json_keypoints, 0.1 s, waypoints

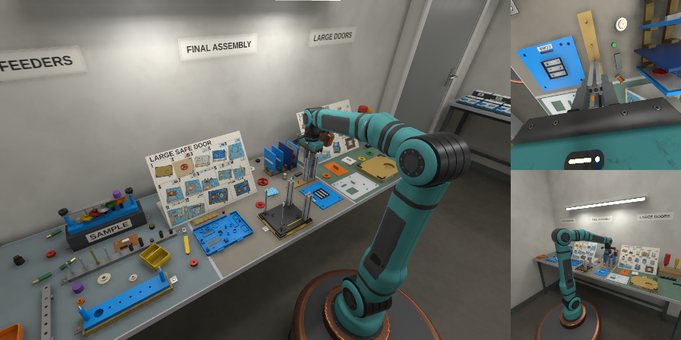R 523 -262 122, 0 0 -100, 97 -23 0, 22. Base. Camera 13 672 771, 56 -61 -56, -73 -68 1
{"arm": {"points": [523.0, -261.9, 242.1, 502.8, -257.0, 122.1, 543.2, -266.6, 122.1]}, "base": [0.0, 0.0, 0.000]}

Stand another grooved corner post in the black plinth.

{"arm": {"points": [522.3, -259.9, 295.5, 512.6, -257.9, 175.5, 532.4, -262.7, 175.5]}}
